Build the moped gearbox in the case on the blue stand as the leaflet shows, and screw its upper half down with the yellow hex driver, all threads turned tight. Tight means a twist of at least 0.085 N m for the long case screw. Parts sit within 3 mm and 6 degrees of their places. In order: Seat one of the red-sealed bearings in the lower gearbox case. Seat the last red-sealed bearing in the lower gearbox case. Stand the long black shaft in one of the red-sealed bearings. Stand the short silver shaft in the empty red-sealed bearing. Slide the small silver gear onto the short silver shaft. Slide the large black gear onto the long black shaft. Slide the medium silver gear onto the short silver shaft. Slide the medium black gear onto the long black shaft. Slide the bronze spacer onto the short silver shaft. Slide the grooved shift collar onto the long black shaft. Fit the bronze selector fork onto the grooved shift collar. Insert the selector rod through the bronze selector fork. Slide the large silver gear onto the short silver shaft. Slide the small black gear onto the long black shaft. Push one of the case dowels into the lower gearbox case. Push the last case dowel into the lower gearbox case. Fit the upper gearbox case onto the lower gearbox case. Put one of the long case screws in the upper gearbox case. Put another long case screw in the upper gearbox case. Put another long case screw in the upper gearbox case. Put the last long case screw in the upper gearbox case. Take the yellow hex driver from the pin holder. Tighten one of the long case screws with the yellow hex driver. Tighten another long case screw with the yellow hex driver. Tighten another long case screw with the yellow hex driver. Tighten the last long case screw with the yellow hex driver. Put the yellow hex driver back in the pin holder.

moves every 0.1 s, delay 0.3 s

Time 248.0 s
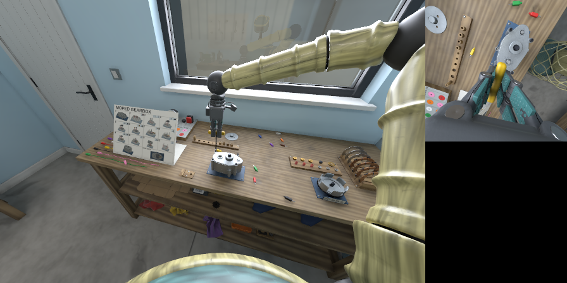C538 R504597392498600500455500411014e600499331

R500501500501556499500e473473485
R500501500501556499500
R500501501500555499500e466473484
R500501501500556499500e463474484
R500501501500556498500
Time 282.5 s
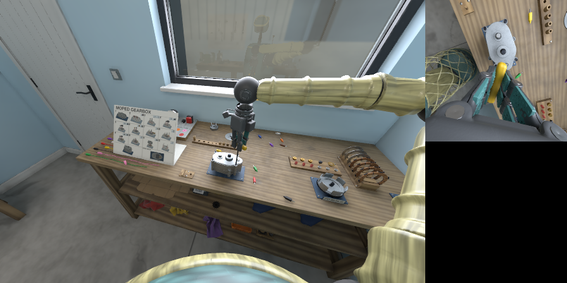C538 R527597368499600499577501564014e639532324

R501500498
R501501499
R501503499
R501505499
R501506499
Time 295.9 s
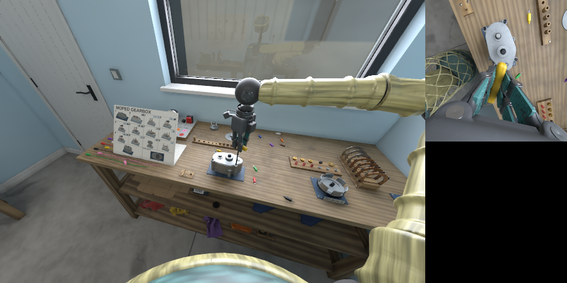C538 R528597368499600502577500564014e640532323

R500503501
R500501503
R500500503499499499500
R501501502
R501503501
R500505501
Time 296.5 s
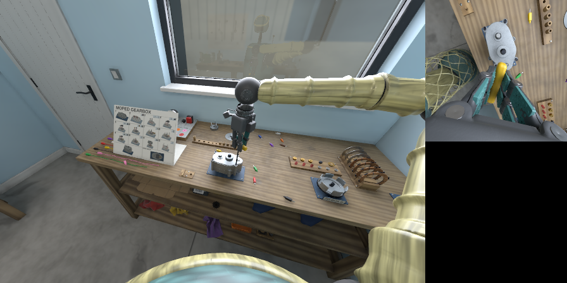C538 R528597368499600499577501564014e640532324

R500506501
hold
hold
R501503500
R501501499
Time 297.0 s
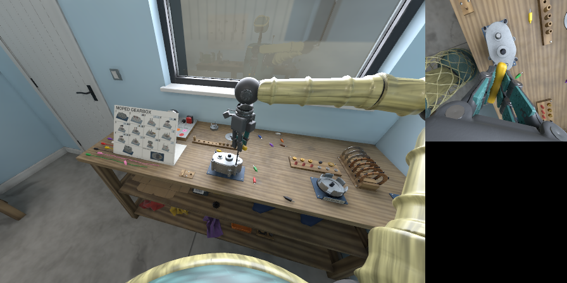C538 R528597368499600500577501564014e640532324

R501500500
R501501500
R501503500e500504502
R501505500
R501506500
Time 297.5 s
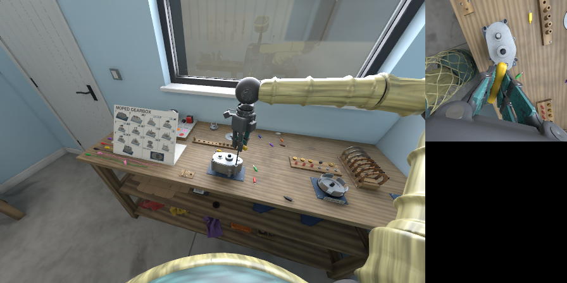C538 R528597368498600500577501564014e640532323

hold
hold
R500504500500522499500
R499503500499544499500e496490499
R499502500499553499500
R499502500500553500500e497489497
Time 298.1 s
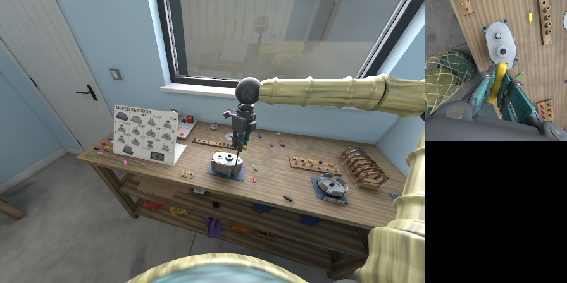C538 R528597368498600500579501561014e640532323

R500502500500552500500
R500502500500552500500e497488496
R500502500500553500500
R500502500500553500500e496488496
R500503500500553500500
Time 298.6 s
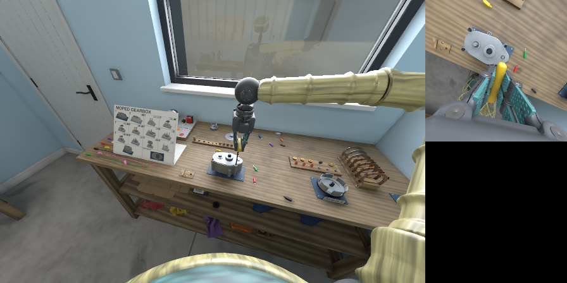C538 R528597368499600500595501469014e638526321

R500503501500553500500e495487496
R500504501500553500500
R500504500500552500500e494486495
R500504500500553499500e493486496
R500504500500553499500e492485496
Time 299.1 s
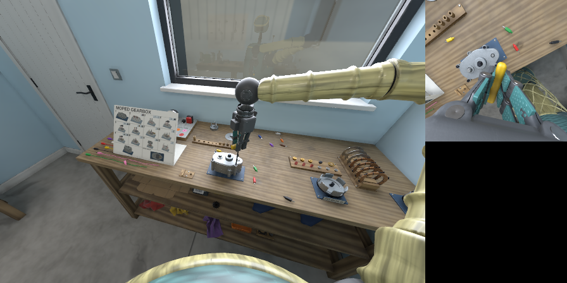C538 R528597368499600500526500403014e636518319

R500504501500553499500e491483495
R500504501500553500500e491482494
R500504500500553500500e490481494
R500504500501554499500e488479493
R500504501500555499500e487478493
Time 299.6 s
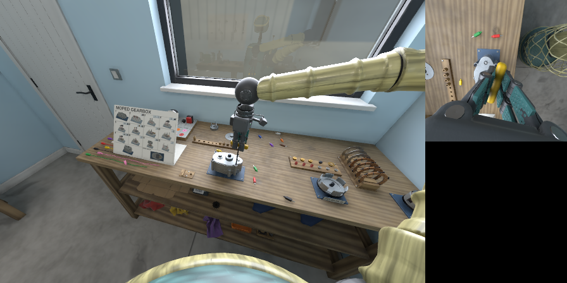C538 R528597368499600500434499425014e632509315

R500504501500555499500e485477492
R500504501500555500500e484476491
R500504501501555499500e482474490
R500504501500557499500e479472489
R501504501500558499500e475470487
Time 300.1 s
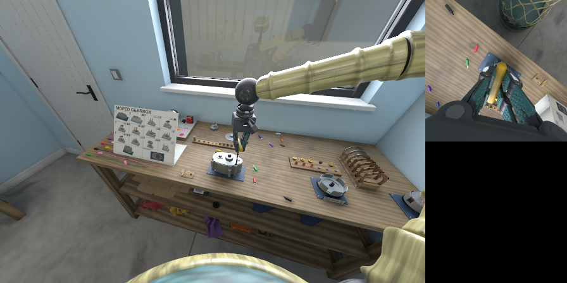C538 R528597368499600500401499516014e626498311

R501504500501558499500e472469486
R501504500501558498500e468468486
R500503500500558498500e462467486
R499502501500551499500
R498499500500530499500
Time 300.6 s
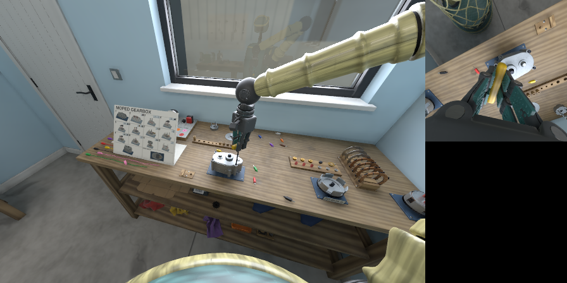C538 R528597368498600500477499597014e614483304

R497497499501502499500e494496499
R498497499501473499500e517513508
R500499500500452500500
R500500500499444500500e532531516
R500500500500444500500e530532516
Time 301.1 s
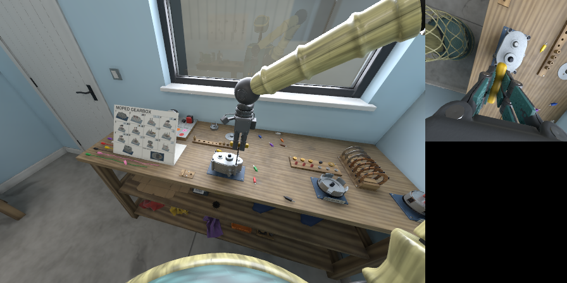C538 R527597368499600501514499599014e607478301

R500500500500444500500e527530514
R500500500500444500500e523529514
R500501500500445500500e519527513
R500501500501445500500e517525510
R499500500501446499500e515524510
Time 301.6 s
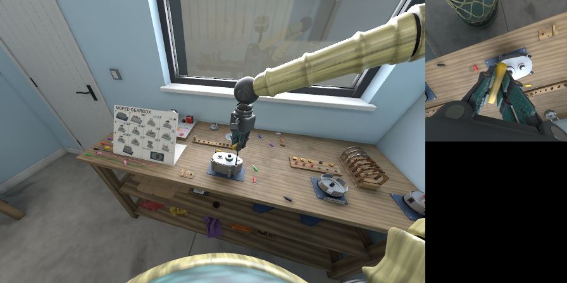C538 R527597368499600500421499562014e623494309

R500499499500446499500
R500500500500446499500e512521509
R500501500500446500500
R500500500500446500500e510521508
R499500500500448500500
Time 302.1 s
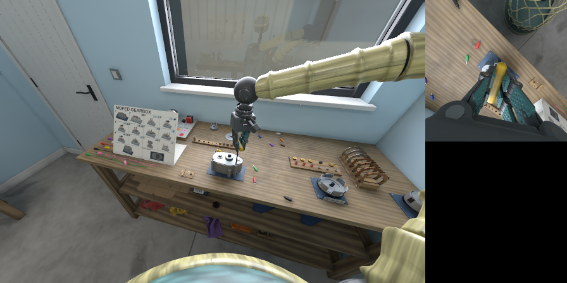C538 R527597368500600501407500464014e631507314

R499500500500448500500e507517507
R499500500501449500500
R500500500501448500500e506517506
R500500499500448499500
R500500500500449499500e504515506
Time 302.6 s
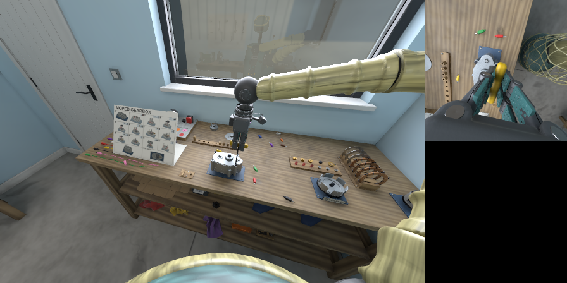C538 R527597368499600500480500402014e635516318

R499500500500449500500
R499500500500448500500e504515505
R500500500500447500500
R500500500500448500500e503513504
R499499500501448500500
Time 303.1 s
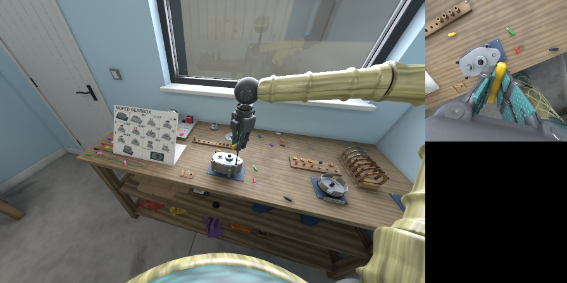C538 R527597368499600500577501436014e638524321

R499500499501449499500e503512505
R500500499500460500500
R500502500500475500500
R500503500500488500500
R499505499
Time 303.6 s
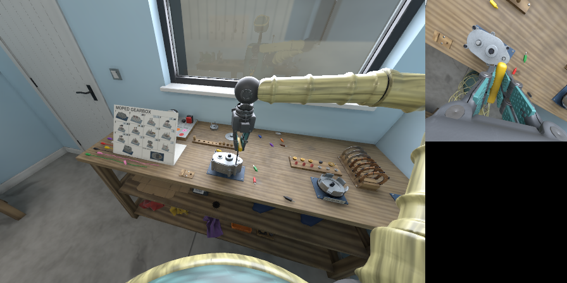C538 R527597368499600500598501522014e639531323

R499505500
hold
hold
R500504500500523500500e500499499
R500503500500545500500e499493497
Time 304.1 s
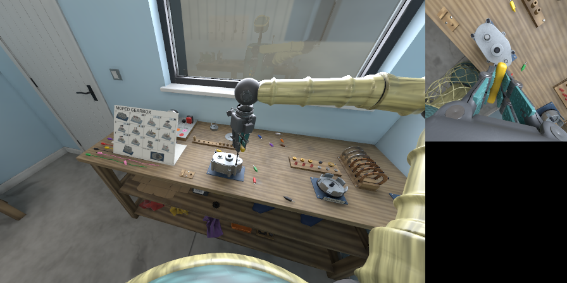C538 R528598368499600501595501532014e639531324

R500502500500553500500
R500502500500553500500e498489496
R500502501500555500500
R500502501500555500500
R500502500500554500500e497488496
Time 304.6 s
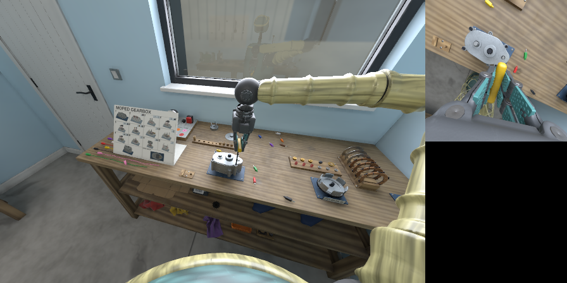C538 R528598368499600500596501472014e638527322

R500502500501554500500
R500502500500554500500e495486495
R500503501500554500500
R500503500500553500500e494486495
R500504500500554499500
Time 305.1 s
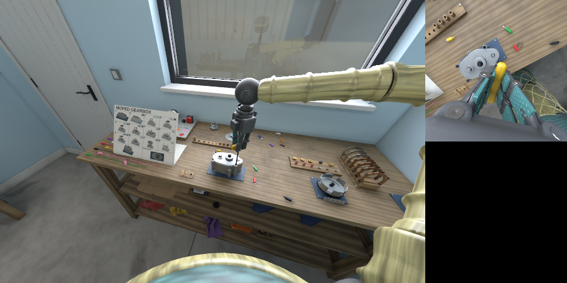C538 R528598368498600500527501404014e636520319

R500504501500554499500e492484496
R499504501500554500500e492484495
R500504501500554500500e491482494
R500504500501555500500e490480492
R500504500501554499500e489480493
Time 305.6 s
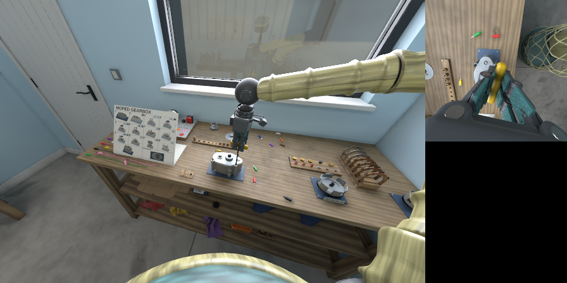C538 R528598368499600500434499425014e633511316

R500504501500554499500e487479493
R500504501500556500500e485477492
R500504501500556499500e483475491
R500504501501556499500e480473490
R501504501501557499500e478472488
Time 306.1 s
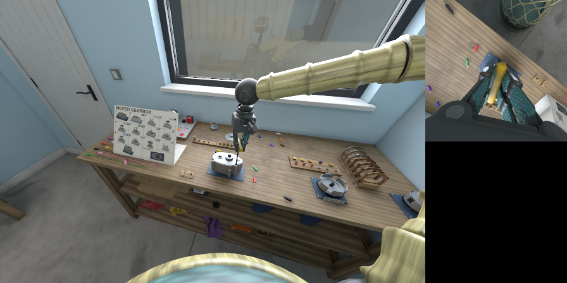C538 R528598368498600500403498526014e627501312

R501504501500558499500e475470487
R501504500500558499500e471468487
R500503500500559498500e466467486
R499502500500552498500
R498499500500531498500
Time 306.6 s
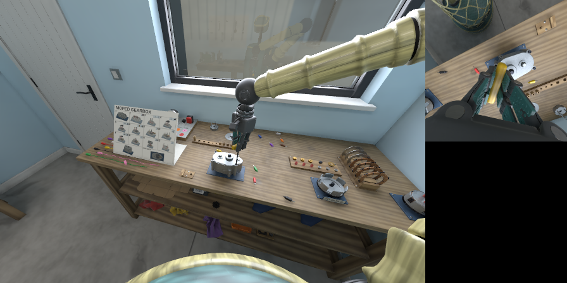C538 R528598368498600500476500597014e616486306

R498497499501503499500e495495498
R499497499501473500500e517514508
R500499500500452500500e528526514
R500500500500445500500e529531516
R499500500500444500500e527531515
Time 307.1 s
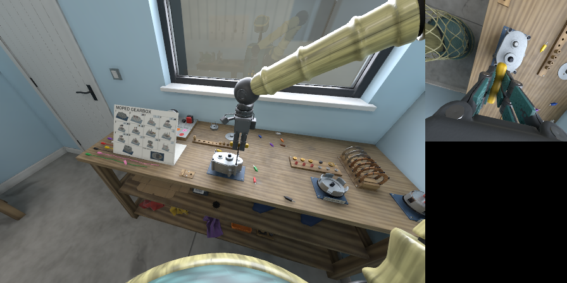C538 R527597368499600501514499599014e611480303

R500500500500445499500e523529514
R501500500500445499500
R500500500500446500500e518525511
R499500500500446500500
R500501500500445500500e514524510
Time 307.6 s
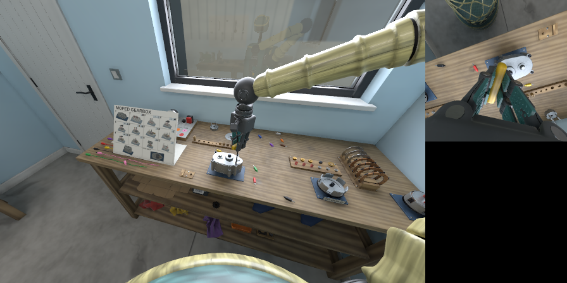C538 R527597368500600501416499555014e624496310

R500500500500446500500e513524509
R500500500501447500500
R499500499501447499500e509519508
R499500499500448499500
R500500500500449500500e508518506
